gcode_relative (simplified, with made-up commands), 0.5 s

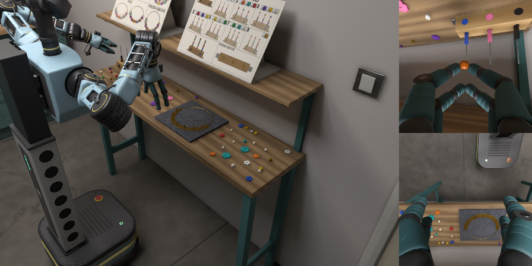R 250 -349 1072, 0 0 -100, 0 100 0, 112, tips 19 -66 131, 19 66 131, -19 66 131, -19 -66 131. L 487 349 996, 81 -23 -54, 28 96 0, 9, tips 19 11 131, 19 -14 131, -19 -7 130, -19 7 129. Base. Camera -368 -1283 1706, 55 60 -58, 74 -67 1

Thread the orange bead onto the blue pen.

T1 G91 G1 X-0.5 Y-0.6 Z-0.1
T2 G91 G1 X57.1 Y-1.2 Z0.0 A0.4 B0.4 C-0.1 S0.0
